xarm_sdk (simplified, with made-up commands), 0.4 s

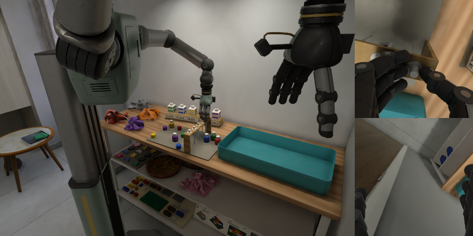R 516 -383 511, 0 0 -100, 0 100 0, 126, tips 0 -75 145, 23 74 147, 0 74 147, -23 74 147. L 443 436 140, 0 0 -100, 40 91 0, 15, tips 0 17 145, 23 -15 147, 0 -16 146, -23 -15 146. Base. Camera 289 -753 670, -2 91 -41, 100 0 -5
right.set_servo_cartesian([515.6, -383.4, 511.3, 180.0, -0.1, 180.0])
right.set_gripper_position(850)
right.move_thumb(0.0, -75.3, 145.1)
right.move_index(23.0, 73.6, 146.7)
right.move_middle(0.0, 73.6, 146.7)
right.move_ring(-23.0, 73.6, 146.7)
left.set_servo_cartesian([443.4, 435.7, 140.2, 180.0, 0.1, 156.1])
left.set_gripper_position(101)
left.move_thumb(0.0, 16.7, 145.1)
left.move_index(23.0, -14.9, 146.7)
left.move_middle(0.0, -16.0, 146.3)
left.move_ring(-23.0, -15.3, 146.5)
base.move(0.0, 0.0, 0.0)

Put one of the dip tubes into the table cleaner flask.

right.set_servo_cartesian([515.7, -383.4, 511.2, 180.0, 0.0, 180.0])
left.set_servo_cartesian([443.4, 435.7, 140.3, 180.0, 0.1, 156.1])
left.set_gripper_position(34)
left.move_thumb(0.0, 12.1, 144.7)
left.move_index(23.0, -7.4, 146.7)
left.move_middle(0.0, -12.9, 146.4)
left.move_ring(-23.0, -7.9, 146.5)
